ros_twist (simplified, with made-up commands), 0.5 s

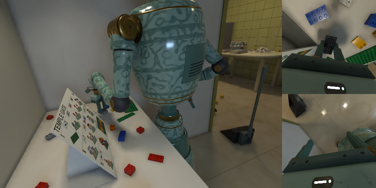R 26 -335 732, -34 -30 -89, -62 78 -3, 110. L 319 280 822, 0 1 -100, 30 -95 -1, 30. Base. Camera -483 622 1240, 71 -60 -37, -67 -74 -8

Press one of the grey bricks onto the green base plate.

right_twist: {linear: {x: 0.000, y: 0.000, z: 0.000}, angular: {x: 0.00, y: 0.00, z: 0.00}}
right_gripper: {position: 0.110}
left_twist: {linear: {x: -0.011, y: -0.066, z: 0.029}, angular: {x: 0.01, y: 0.00, z: -0.70}}
left_gripper: {position: 0.021}
cmd_vel: {linear: {x: 0.000, y: 0.000}, angular: {z: 0.000}}
